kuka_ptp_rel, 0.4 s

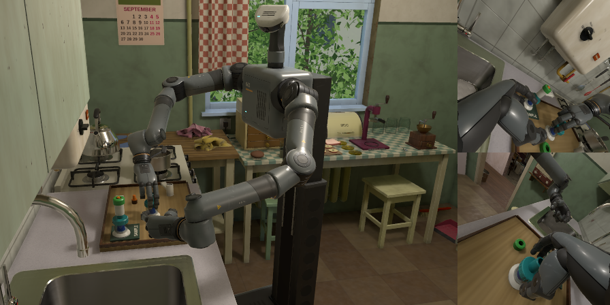R joints 74 35 -87 85 104 -36 -33, 568 63 78, 1 4 -100, 8 100 4, 61, tips 17 8 123, 27 86 125, 6 86 125, -13 40 67. L joints 26 50 -17 62 130 -70 -1, 596 282 137, -24 -95 -20, -96 22 15, 35, tips 17 -11 124, 27 -81 125, 6 -44 75, -13 -40 67. Torso joints 808. Camera 864 1374 726, -39 -86 -33, -91 41 2

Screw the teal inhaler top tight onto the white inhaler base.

R: PTP_REL {A1 -1.98, A2 -15.34, A3 13.55, A4 -27.11, A5 9.68, A6 -32.19, A7 -43.23}
L: PTP_REL {A1 0.07, A2 0.01, A3 0.05, A4 -0.18, A5 0.04, A6 -0.16, A7 -0.03}
L: GRIP(34.8)
